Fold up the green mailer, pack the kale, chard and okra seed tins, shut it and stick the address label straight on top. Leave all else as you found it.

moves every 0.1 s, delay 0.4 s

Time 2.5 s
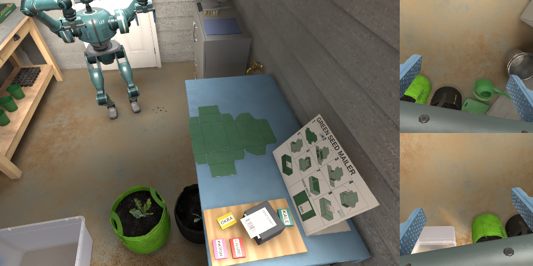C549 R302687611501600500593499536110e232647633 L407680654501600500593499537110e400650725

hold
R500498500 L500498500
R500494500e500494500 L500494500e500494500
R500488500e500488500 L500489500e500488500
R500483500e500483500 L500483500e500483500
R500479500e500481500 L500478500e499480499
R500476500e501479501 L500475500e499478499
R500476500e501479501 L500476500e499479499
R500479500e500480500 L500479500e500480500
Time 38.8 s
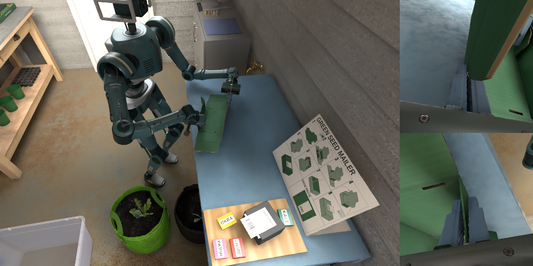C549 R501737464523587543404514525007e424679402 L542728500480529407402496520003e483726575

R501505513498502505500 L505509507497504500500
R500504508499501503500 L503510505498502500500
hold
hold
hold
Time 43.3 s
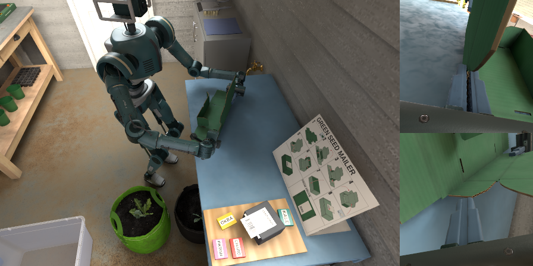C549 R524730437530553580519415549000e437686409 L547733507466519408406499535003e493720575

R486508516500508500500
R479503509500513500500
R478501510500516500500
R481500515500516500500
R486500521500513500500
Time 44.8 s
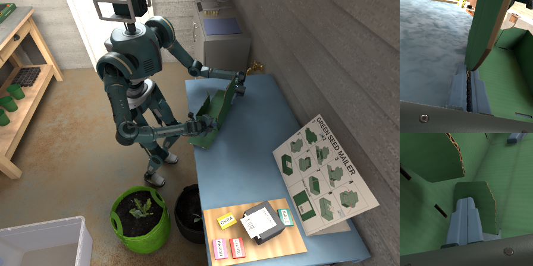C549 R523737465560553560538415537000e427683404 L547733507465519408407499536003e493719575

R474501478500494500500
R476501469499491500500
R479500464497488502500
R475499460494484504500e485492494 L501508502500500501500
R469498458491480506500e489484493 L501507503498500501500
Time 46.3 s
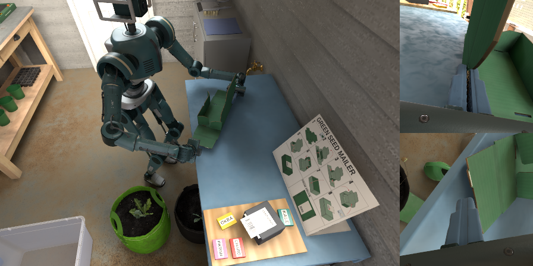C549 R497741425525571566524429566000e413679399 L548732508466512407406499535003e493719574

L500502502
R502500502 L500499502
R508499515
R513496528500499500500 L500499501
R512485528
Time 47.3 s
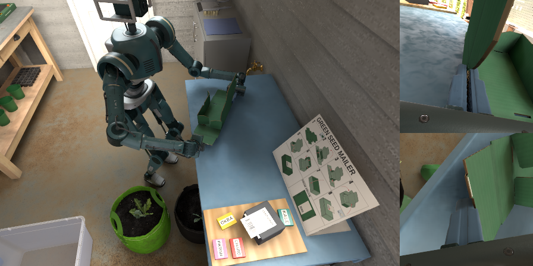C549 R502739435524571567524429566000e417681400 L548732509465511407406498535003e493720575

R512481533 L499507498506500497500
R513489535499500500526 L499508498507500497500
R513499531495502498500 L499508498
R513507524490506496520
R513512519486508495500
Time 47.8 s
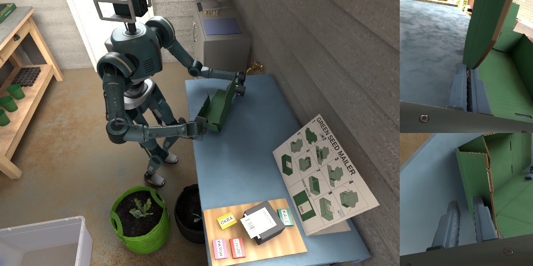C549 R507723448524571566524429567023e419675400 L547732507466518408406499535003e493719575

R513515515483509494510
R513518512480509493500
R513518510478508493500
R511519506476507493500
R509518501475506494490
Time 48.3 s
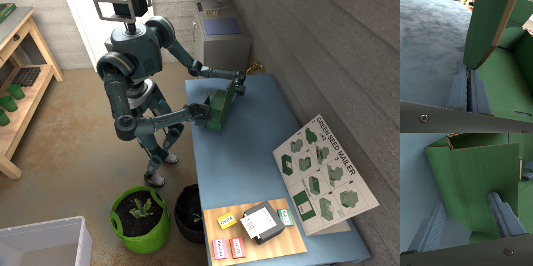C549 R514725463534579550527441576060e427673402 L547733507466522409406500535003e493719575

R507517498473505496500e532500519
R506518495473504499486e534498522
R503518493475502503500
R501515494479501506495
R499511494486500505500
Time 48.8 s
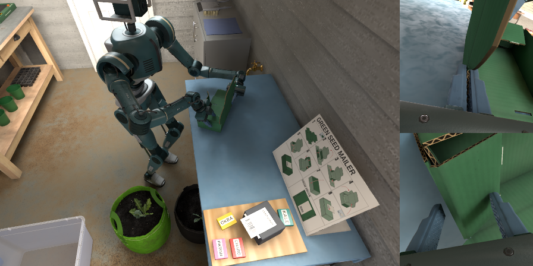C549 R519733467549587509531473591055e440671407 L547733507466522408406500535003e493719575

R499509495494500503493
R498508495499500501500
R499507495501500500490
R498507494503500500490
R498505494504500500490
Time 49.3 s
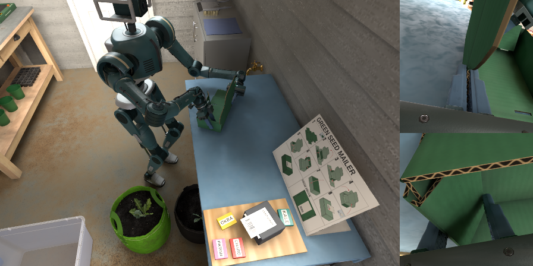C549 R520740465545586475534509594039e455671418 L547733507466522409406500535003e493720575

R498504493504501500490
R499503493504501499490
R502502493500501493500 L500507500
R504502493495501488500
R503505495496500491500
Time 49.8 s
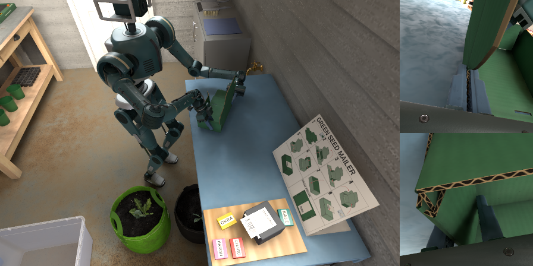C549 R519741464547586481533503594025e452672416 L547733507466522409406500535003e493720575

R502510496498501497500
hold
R501511495
hold
hold
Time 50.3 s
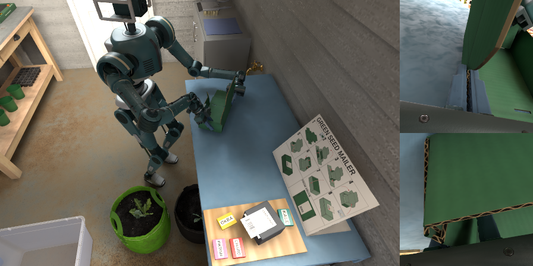C549 R520741463558579481533499594022e448675414 L547733506466522409406500535003e493720575

R501508496
R501504496e501497500
R501500496
R501497496
hold
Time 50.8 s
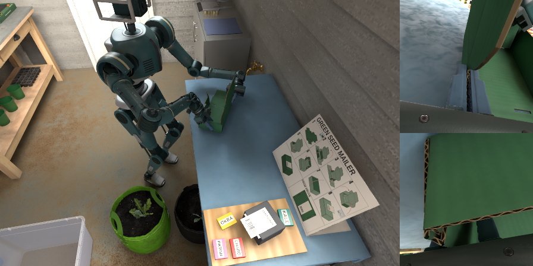C549 R520741462558579480534499594021e449675414 L547733506466522409406500535003e493720575

R501499497
R501503497
R501507497
R501509498
R500510498
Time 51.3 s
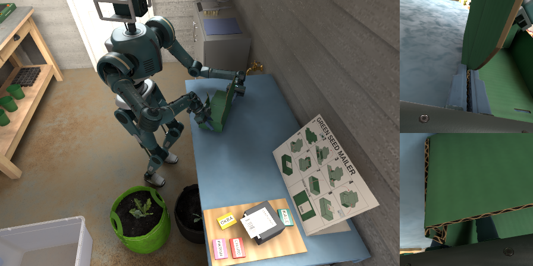C549 R520741462558579480534500594020e449674414 L547733507466521408406500535003e493720575

R500511498
hold
hold
hold
R501510498500500500490
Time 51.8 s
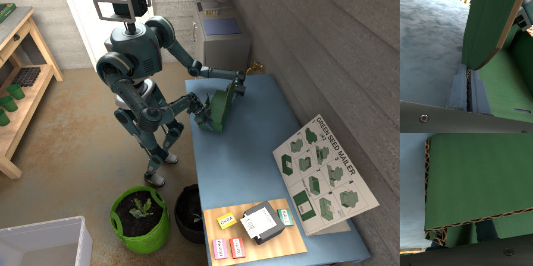C549 R520741462558579480534500594019e449674414 L547733506466523409406500534003e493720575

R501510498500500500491
R501510499499500499492
R501509500499500499493
R501509500500500499493
R502509501500500499494
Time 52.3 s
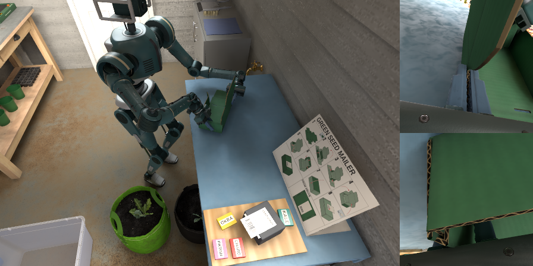C549 R520742462557579479534500594016e449674414 L547733506466523409406500534003e493720575

R502509501499500499494
R502509501500499499495
R502509502500500499495
R502509502500500499495
R502510502500500499510
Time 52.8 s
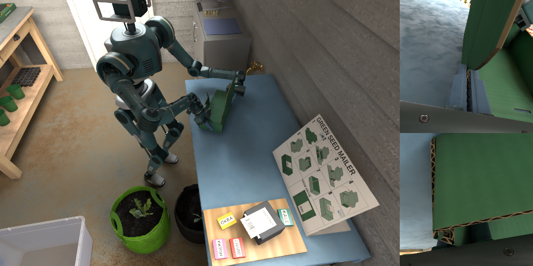C549 R520742461557579479534500594010e448674414 L547733506466523409406500534003e493720575

R502512502500500499504
R502513501
R502513501
hold
hold
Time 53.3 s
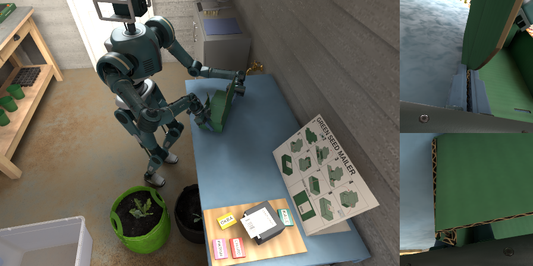C549 R520742461557579480533500594016e448674414 L547733506466523409406500534003e493720575

hold
hold
R502515500
R502517500
R502517500
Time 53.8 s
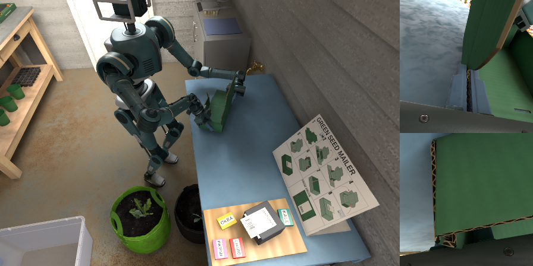C549 R520742461557580481533499594013e448675413 L547733506467523409406500534003e493720575

R502517500
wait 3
R502510500498501498503
R502504500498501498507
R503498500e503498502
R503494500
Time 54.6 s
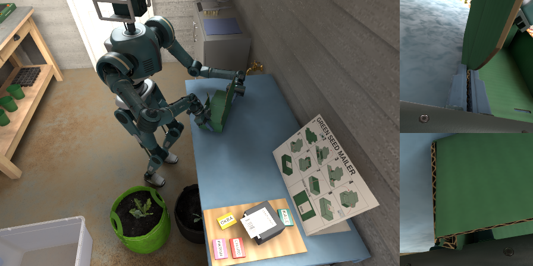C549 R520743461557580481533499594013e448675413 L547733506467523408406500534003e493720575

R502494500
R501498499
R501504499
R501508500
R500510500
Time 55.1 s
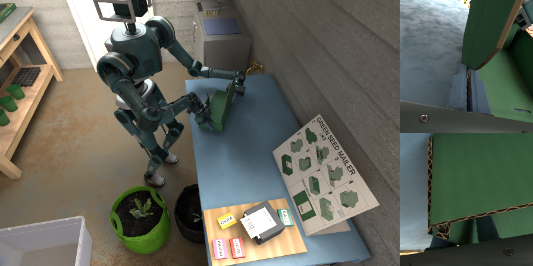C549 R520741462557580480533500594021e449674414 L547733506466522409406500535003e493720575

R500510499
R500510499
hold
hold
hold
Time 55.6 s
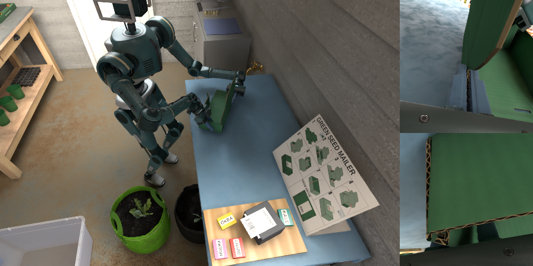C549 R520742462558579480533500594020e449674414 L547733506466523409406500535003e493720575

hold
R500506498
R500505498499501499480
hold
R501505499
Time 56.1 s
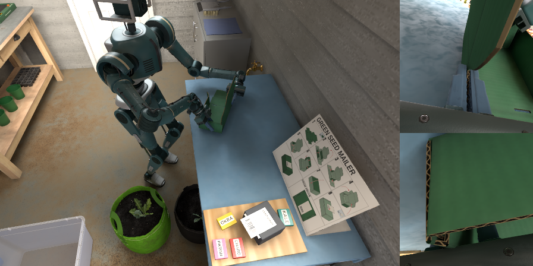C549 R520742462557580480533500594020e449675414 L547733506466523409406500534003e493720575

hold
hold
hold
hold
hold
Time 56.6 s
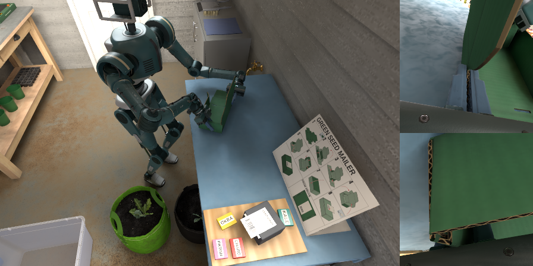C549 R520742461557580480534500594012e449675414 L547733506466523409406500535003e493720575

R502506502499500498504
R502509502
R502512502
R501512501
hold
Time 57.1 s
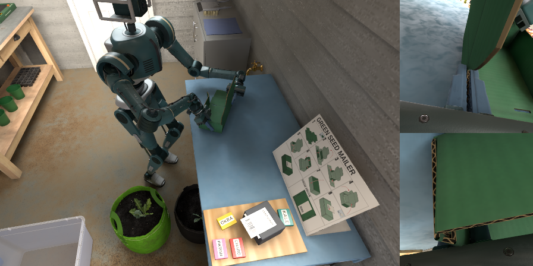C549 R520742461557580479534500594009e448674414 L547733506466523409406500534003e493720575

hold
R501511501499501499500
hold
hold
R501503500498501498487 L500506500500499500511
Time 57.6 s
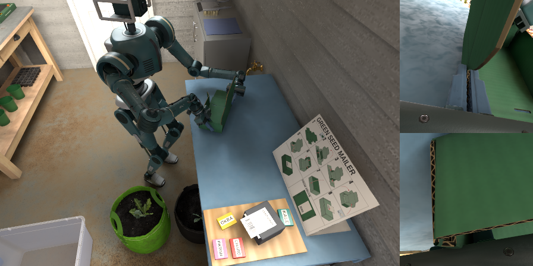C549 R520742461557580480533499594013e448675414 L547733506467523409406500534003e493720575

R501496500 L500506500499498501522
R502496501 L501506505499498501500
L501500512499499499523
R500498500 L501501521
R500499500 L501502527501500499512
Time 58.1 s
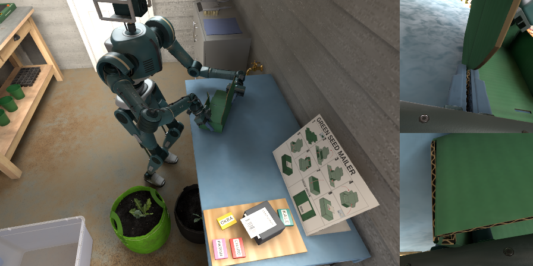C549 R520742461556580480534500594010e448675414 L547734507468523408406499533008e492720575

L498502527502499499500
L493502523503499499500
L484502514504498500500
L477500505504496499500
L475500495503496499500
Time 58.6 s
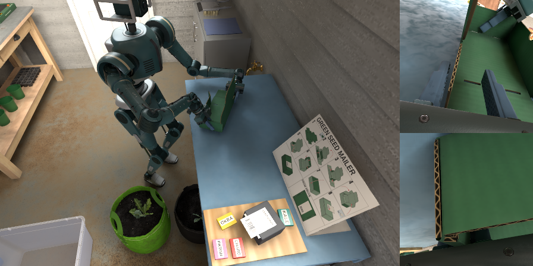C549 R520741461558579479534500594009e449675414 L547735516469523408405501532042e490722580

L476500487501496500500
L481500481500496500500
L486500476500496500500
L494500473500495500500
L502500473500495500500
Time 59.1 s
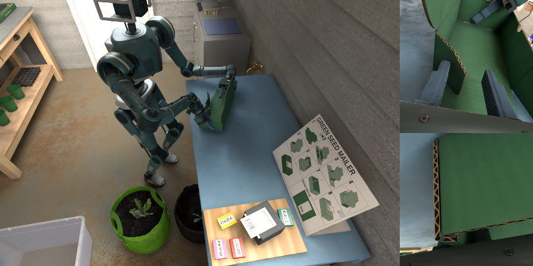C549 R520741461558579480533500595009e448675413 L538735520475529408404500526043e479729587

L509500476500496500500
L513500480500497500500
L509501489500498500500
L502500499
L492501516500502500500
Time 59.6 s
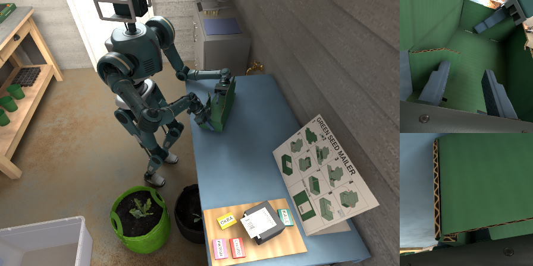C549 R520741461558579478534500594009e448675414 L534735506484530406401500517042e471732581

L486501532500505500500
L492500539500507498500
L501499540500508494487
L502496536500511481500
L498493532499514468479
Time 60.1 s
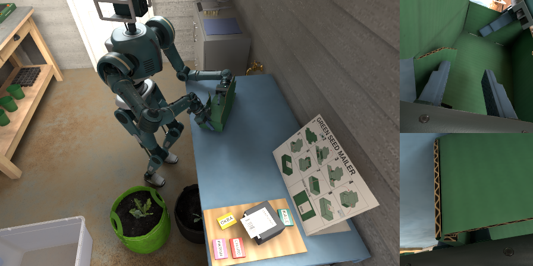C549 R520741461558579479534500594009e449675414 L535735505485530406401500516042e473732580

L496493530500516461500
L494493529500517460489
L485495526500517459500
L475498523499517460497
L463502520500517460500e463505524
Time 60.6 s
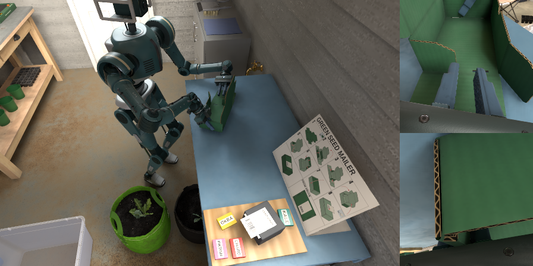C549 R520741461558579479534500594009e449675414 L533734525477536409410527534021e474730593

L456505516500516461495
L456508507499513468500
L462512498500510477500
L475515487500505487500
L488517477
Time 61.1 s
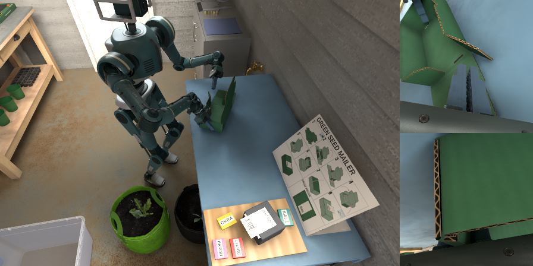C549 R520741461558579479534500594009e449675414 L522732538483553417468577555003e464730607

L501514475
L512510480
L520505493
L525500503500501500500
L526498504501502500500
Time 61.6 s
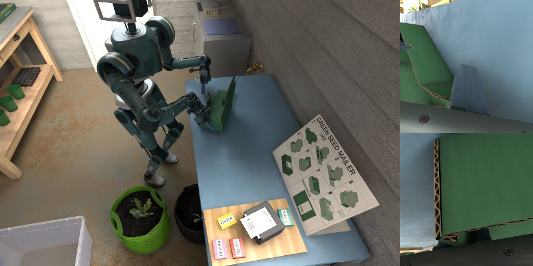C549 R520741461558579479534500594009e449675414 L505739535492557419507582557000e445732610

L526497499502504500500e530497491
L523496492502506500500
L520495486502507499500
R500500500500499500500 L515496481503507499500
L510496478503507499500
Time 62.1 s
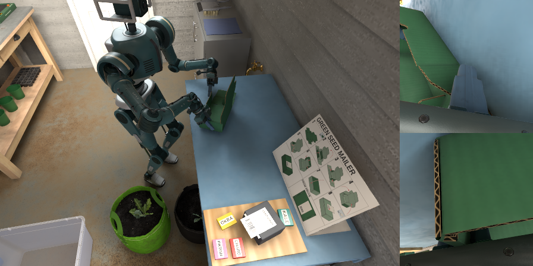C549 R520741461558579478534500594009e449675414 L517741531489558419508581558000e456732606

L504496475503508499500
L498497474504509498500
L490498475504510498500
L485499478503510498500
L481501485503509499500
